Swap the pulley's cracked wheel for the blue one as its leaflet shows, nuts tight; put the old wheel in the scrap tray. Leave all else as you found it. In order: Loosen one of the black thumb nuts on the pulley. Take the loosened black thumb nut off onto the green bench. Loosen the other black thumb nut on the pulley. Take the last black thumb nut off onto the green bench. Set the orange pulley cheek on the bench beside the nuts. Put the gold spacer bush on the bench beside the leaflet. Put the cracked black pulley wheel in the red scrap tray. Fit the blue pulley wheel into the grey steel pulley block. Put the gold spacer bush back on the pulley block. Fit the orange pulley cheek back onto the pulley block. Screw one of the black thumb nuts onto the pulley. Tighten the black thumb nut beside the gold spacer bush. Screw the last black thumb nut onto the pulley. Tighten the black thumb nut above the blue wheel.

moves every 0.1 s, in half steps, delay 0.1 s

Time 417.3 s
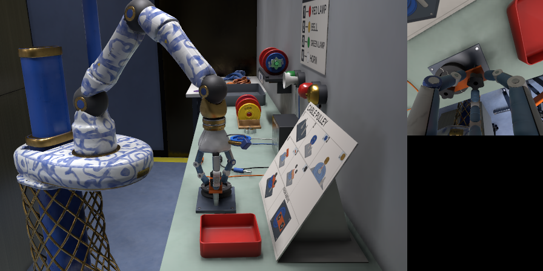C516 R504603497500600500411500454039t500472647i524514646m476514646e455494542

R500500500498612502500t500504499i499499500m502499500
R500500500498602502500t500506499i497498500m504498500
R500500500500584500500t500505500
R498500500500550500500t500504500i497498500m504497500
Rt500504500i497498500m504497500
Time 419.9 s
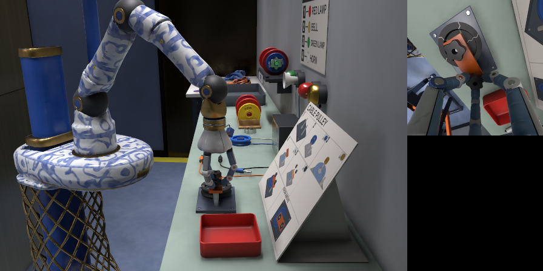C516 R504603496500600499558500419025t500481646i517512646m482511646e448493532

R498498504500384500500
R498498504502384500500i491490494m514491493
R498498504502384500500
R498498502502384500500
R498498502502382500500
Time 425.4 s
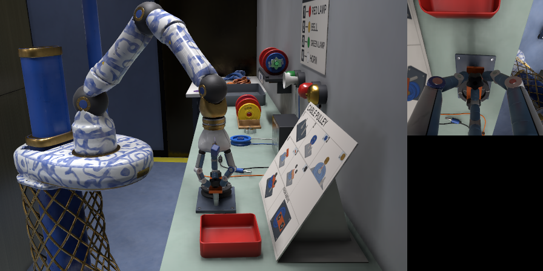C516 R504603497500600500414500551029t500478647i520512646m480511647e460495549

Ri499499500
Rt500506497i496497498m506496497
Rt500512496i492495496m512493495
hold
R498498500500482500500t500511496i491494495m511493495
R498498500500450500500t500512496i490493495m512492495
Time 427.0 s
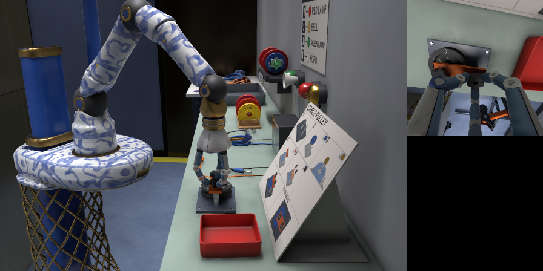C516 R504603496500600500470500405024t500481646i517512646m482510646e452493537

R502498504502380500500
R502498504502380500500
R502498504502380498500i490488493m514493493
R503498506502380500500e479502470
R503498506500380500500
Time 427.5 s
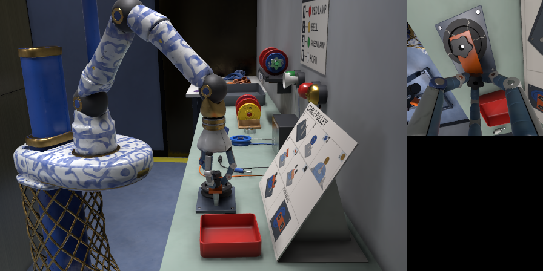C516 R504603496500600499571500429024t500481646i517512646m482510646e447493531

R501498506500382500500
R501498506502380500500i491488494m515494493
R501498506502382500500
R499496506502380500500
R499496508502380500500
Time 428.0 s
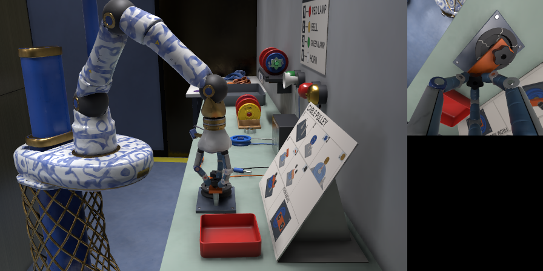C516 R504603496500600499596500528024t500481647i517511646m482510646e443494524

R499498506502382500500
R499496506500382500500i492488494
R497496506500380500500
R496496504502382500500
R496496504502380500500
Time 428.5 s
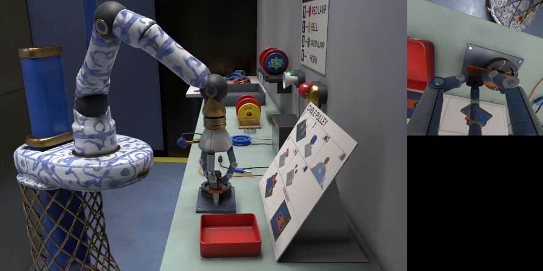C516 R505603496500600499520501598024t500480647i518510646m483510646e438496517

R496496502500382500500
R498496502500382498500i490490494m512495494e478520464
R498498502500380500500
R500500500500388500500i487492494m508493496
R500500500500404500500
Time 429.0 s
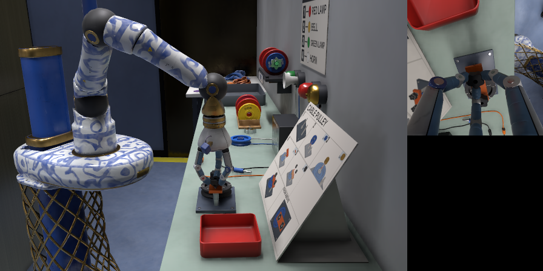C516 R504602497500600499423500563024t500480647i520508646m486511645e433501508

R498498500502430500500
R500494500502468500500
R500492500i486491493m508492495
Rt500511496i488493495m506493497
Rt500509497i491494496m504494498
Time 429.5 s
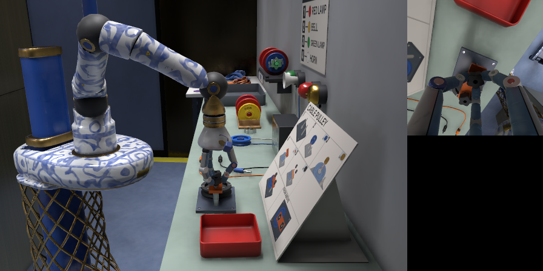C516 R504601497500600500402500518024t500480647i520509646m485511645e431504504

hold
Rt500510496
R500492500
R500478502e492496501
R501466510500514500500e488494501
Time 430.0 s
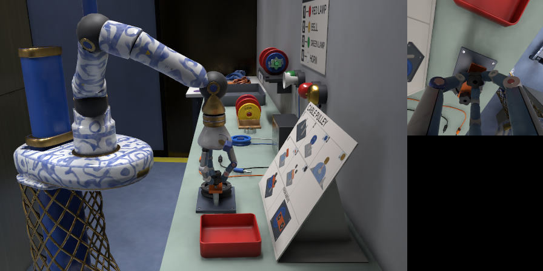C516 R504601497500600500402500518025t500480647i519510646m483510646e431504504

R502462522500540500500e493484513
R508470537500570500500e507472529
R509486553500594502500t501511495i490492495m507493496e521462550
R510496561500608502500t501512495i489492494m508492495e528460562
R510498563500612502500t501513494i487491493m509492494
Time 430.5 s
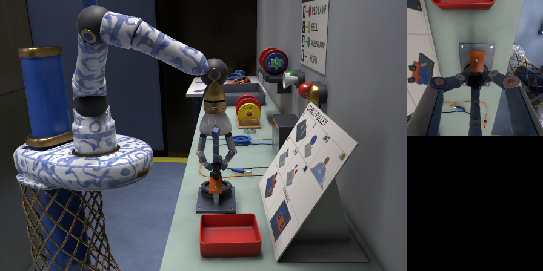C516 R505593504500600500420500560024t500480647i519510646m483510646e431498510

R512498563500616500500t501513494
R512500563500616500500t501513494m509492495
R510500563500616500500t501512495
R510500561500614502500
R510498561500614502500
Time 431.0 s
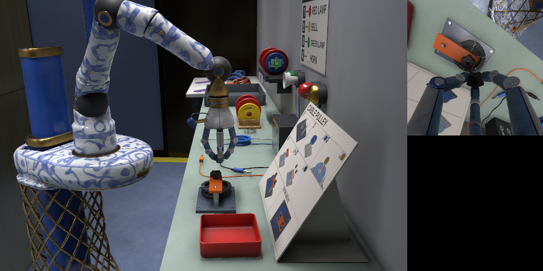C516 R509593521500600499511501599024t500480647i518510646m483510646e438490526

R512498563500614500500
R510506561500608500500
R509520551500594500500
R508544537502572500500
R502570522502540500500
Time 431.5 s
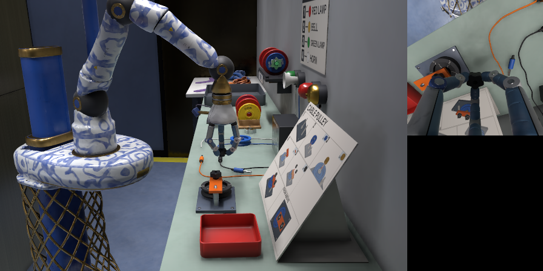C516 R512595536500600499588500547024t500480647i518510646m483509646e444487539

R499584508500516500500t501512495m509493496
R498588502
R500572500t500506497i494495497m505496498e536534482
R498550500t500499500i500499500m500500499
R498526500i501500500m499500500
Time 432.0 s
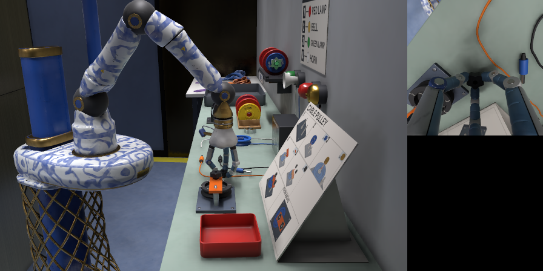C516 R512615539499600500596501529024t500480647i518510646m483510646e455495537

R500510500t500499500i502501500m499501500
Rt500499500i502501500m498501500
Rt500498500i502501500m498501500
Rt500490499i507505500m492504500
Rt500491499
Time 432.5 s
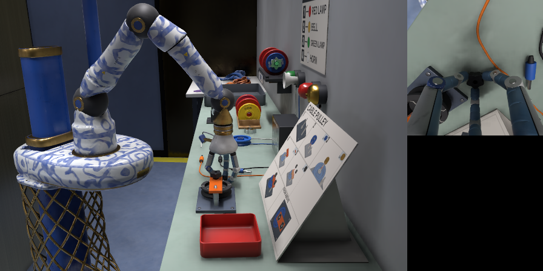C516 R512619539500600499595500530030t500477647i521511646m481511646e457497536

Rt500494499i505503500m494504500
hold
hold
hold
R500484500
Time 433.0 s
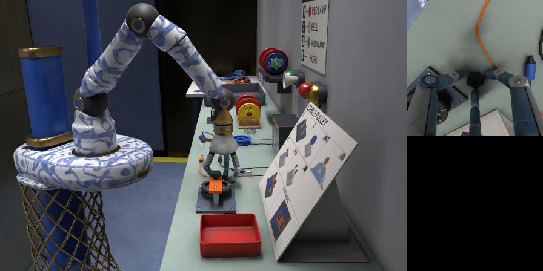C516 R512619539500600499595500530045t500469646i527515646m474515646e457497536

R500464500
R500436500
R500418498500502500500t500502500i498499500m501499500
R500414496500512500500t500501500m502499500
R497424492500528502500t500505499i494497498m506496498
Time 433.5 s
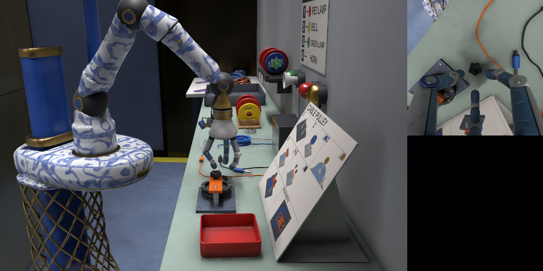C516 R512604539500600499596500528044t500470646i526515646m474515646e450491538

R497446486502560502500t500502501i498499501m502499501
R496472480500590500500t500503499i496498499m504498499
R493490475500608500500t500500501i501501501m499501501
R493496473500616502500
R493500473500618502500
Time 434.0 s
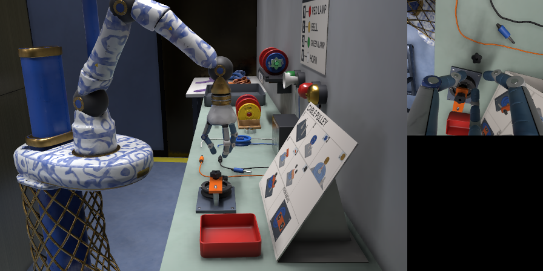C516 R511595535500600500591500459037t500473646i523513646m477513646e444486543

R493500473498616500500
R491500473498618500500
R491498475500616500500
R493500475500614500500
R493500475498616500500
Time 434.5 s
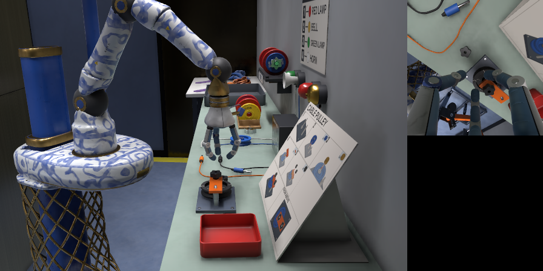C516 R509594528500600500508500400039t500472647i524514646m476514646e445485547

R491500475498616500500e503500506
R491500473500616500500
R491500471500616500500
R493500475500616500500
R494500477498614500500
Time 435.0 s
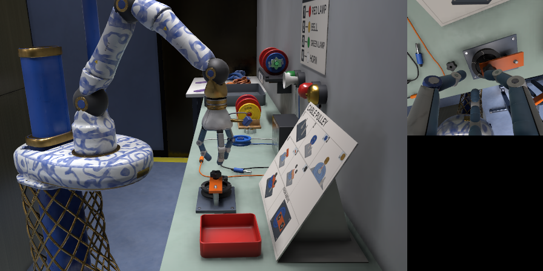C516 R507595521500600500418500443039t500472647i524514646m476514646e446486549

R493500475498616502500
R493502473500616502500
R493506475500610500500
R494520480498582500500
R495532488498552500500t500503500i498499501m502499501e528516515
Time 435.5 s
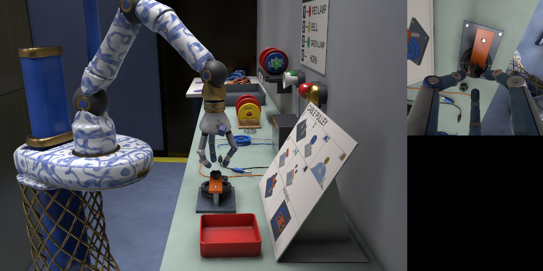C516 R505596514500600500408500540039t500472647i524514646m476514646e450487552

R497540494500526500500t500505500i497498501m503498501e532520517
R498534498t500505500i496498500m504498500e528518515
R498522500t500505500i495497500m505497500e517510508
Rt500500499i495497500m505497500e504504504
Ri495497500m505497500
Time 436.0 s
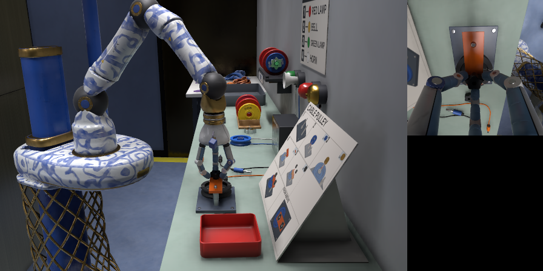C516 R505603513500600500416500555030t500476647i520511647m481511647e456491555

Rt500500499i499499499m505497499
Rt500503499i497498498m503498498
Rt500508498i491496496m507496496
R500500500498494500500t500510497i488494495m509495495
R500498500500466500500e502500504
R500498500500434500500m510495495
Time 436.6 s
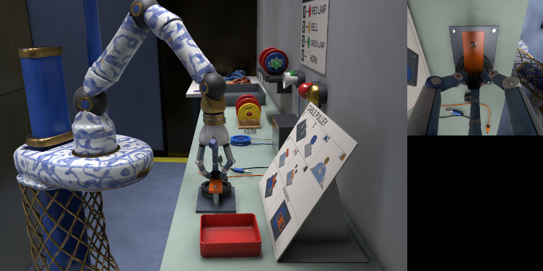C516 R505603513500600500415500553026t500476647i518510647m483509646e456491556

R500498502500404500500t500510497i488493495m511494495
R500498502500388500500t500511496i487492494m512493494
R500498502500382500500t500512495i485491492m513493493
R500498502502380500500
R500498504502380500500
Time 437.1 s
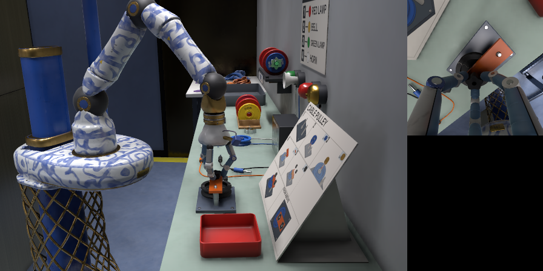C516 R505603513500600499404500473025t500477647i518510647m484509646e454490552

R498498504502380500500
R498498504502380500500
R498498504502378500500
R498498504500378500500
R496498504500380500500
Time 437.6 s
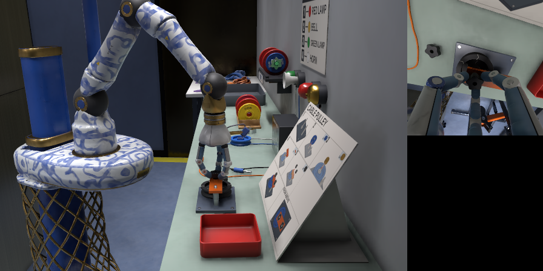C516 R505603513500600500479500402025t500478646i518511647m484511646e450489545

R496496504502380500500
R496496502502380502500t500509496m513490493
R496498502502378500500
R496498502502380500500
R496496502500380500500
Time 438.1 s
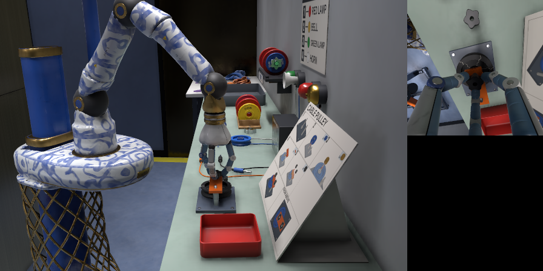C516 R505603513500600499577499436025t500479646i517512647m483511647e447489538

R498496502500378500500
R498496502500378500500
R498496502500378500500i486489492m515492492
R498496502500380500500
R498496502500382500500
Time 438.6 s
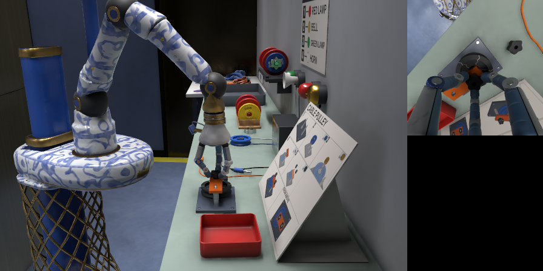C516 R505603513500600499592500539025t500478646i516511647m482509647e443490531

R498496500500382500500
R498496500500380500500i487490493m516494493
R500496500500380500500e482514462
R500496502500380500500
R500496502502380500500
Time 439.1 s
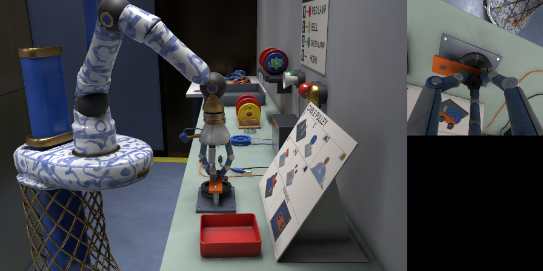C516 R505603513500600499510501600025t500477646i517510647m483509646e440493523

R500496502500382500500
R500496502500380498500i485492492m513495493
R500496502502382498500e482524456
R502496502502394498500
R502496504500414498500t500509496i488494494m509496495
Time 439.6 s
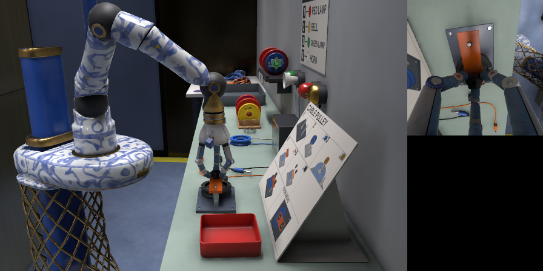C516 R504603513500600500417500555025t500476647i519509647m485509646e435498513

R503496506500450500500t500503499i496497498m503498498
Rt500499500i500499500m499500500
R500496504t500498500i501500500
R500498504500508498500t500497500m498500500
R500500502500536500500t500497500i500500499m497501500
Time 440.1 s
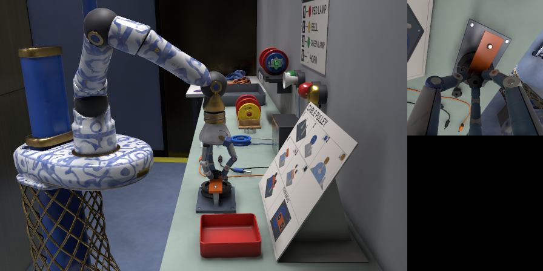C516 R505603513500600500402500518029t500476647i522511648m484510646e434500509

R500500502500568500500t500496500i502502498m494503500
R500500500500594500500t500498500i502504498m493503500
R498500500500608502500i501504498
R498500500500614502500t500501500i500502500
R500498500500616500500
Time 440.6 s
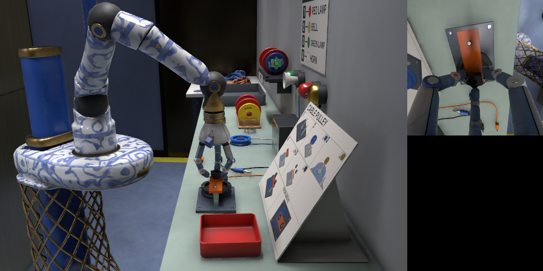C516 R505603513500600500431500573039t500472647i524513646m478513646e436496515

R500498500500616500500e511486529
R500500498500618502500
R500500498500616502500
R500500500500614500500
R498500500500616500500
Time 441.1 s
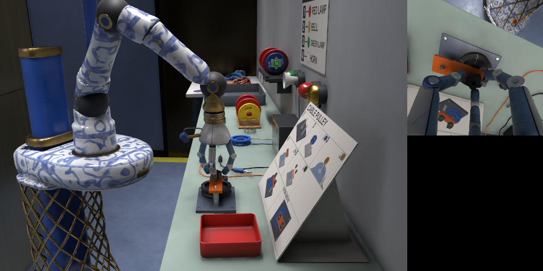C516 R505603513500600500530500595039t500473647i524514647m476513646e440492523

R500500500500616502500
R500498500500616502500
R500498500498616502500
R500500500498616500500
R500500498500616500500
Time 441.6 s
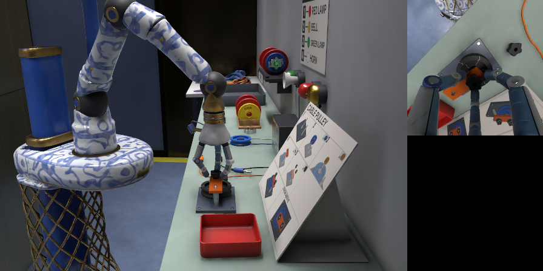C516 R505603513500600500598500521039t500473647i524514647m476513646e444490532

R498500498500616500500
R500500500500618500500
R500500500500616500500
R500500500500614500500
R500500500500616502500e510500519
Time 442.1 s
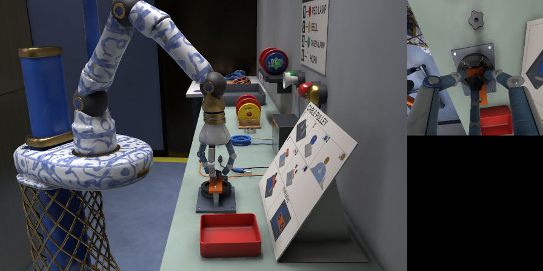C516 R505603513500600500566500425039t500473647i524514647m476513646e447489539

R500500500500616502500
R500500498498616500500
R498498500498616500500
R498498500498616500500
R500500500500614500500
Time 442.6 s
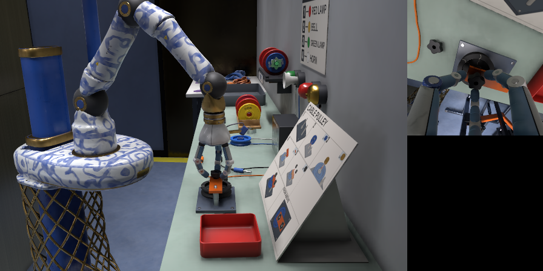C516 R505603513500600500467500406039t500473647i524514647m476513646e450489545

R500500500500616500500
R500500500500616500500
R500500500498618500500
R500500500498614502500t500503500i498498500m502499500
R500500500500602500500t500505500i496497500m504498500
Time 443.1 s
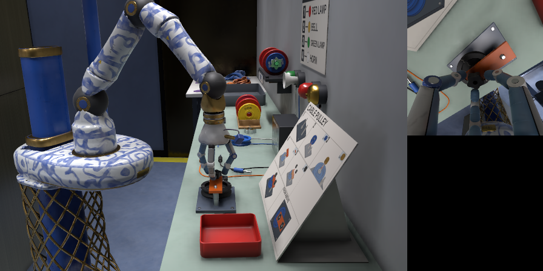C516 R505603513500600500402500481039t500473647i524514647m476513646e454490552

R500500500500584500500t500505500
R498500498500550500500t500505500i496498500m504498500
Rt500499500i495498500m504498500
Ri495498500m504498500
Ri499500500
